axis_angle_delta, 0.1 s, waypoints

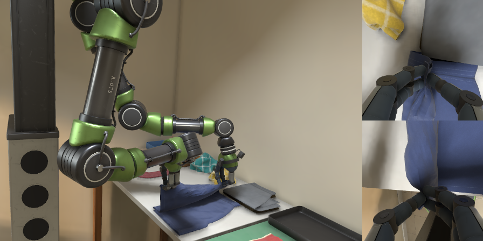R 312 10 921, 6 37 -93, 14 -92 -36, 0, tips 0 -4 145, 12 9 147, -12 8 146. L 583 56 880, 11 38 -92, 15 -92 -36, 0, tips 0 13 144, 12 -3 147, -12 -3 146. Base. Camera -145 -981 1376, 44 88 -20, 90 -44 6

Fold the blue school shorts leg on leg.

right position: 0.5 -2.5 -1.5; rotation: -0.99 -0.02 -0.13 0.2; thumb: 0.0 2.6 -1.7; index: 0.0 -2.2 -1.1; middle: 0.0 -2.0 -1.0
left position: 0.2 -1.4 -0.8; rotation: -0.85 -0.42 -0.32 0.2; gripper: 0.0; thumb: 0.0 -2.4 -1.2; index: 0.0 2.1 -1.2; middle: 0.0 2.0 -1.1
base: 0.0 0.0 0.0
